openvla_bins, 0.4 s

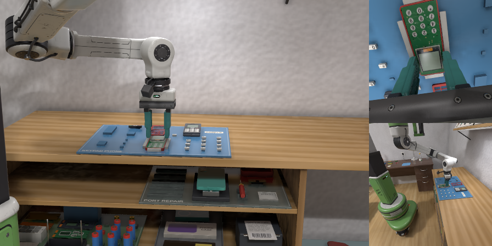R -74 27 1306, -1 97 23, -100 -3 7, 40. Base. Camera 366, 1 -97 -23

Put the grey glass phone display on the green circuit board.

128 127 128 128 128 128 55 128 128 128
